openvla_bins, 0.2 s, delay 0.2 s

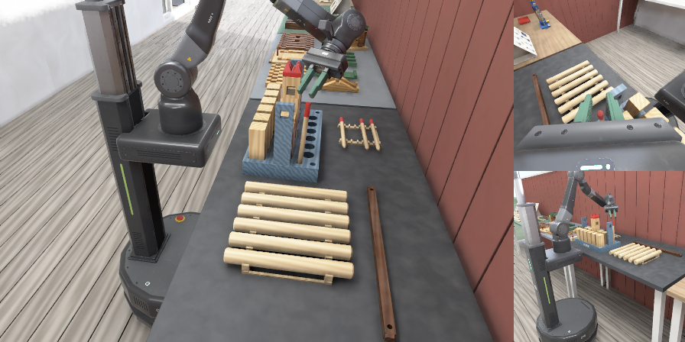R 133 -212 961, -53 83 -18, -77 -38 52, 26. Base. Camera 1454, 1 -83 -56

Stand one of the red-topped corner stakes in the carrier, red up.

129 127 128 148 139 115 61 128 128 128
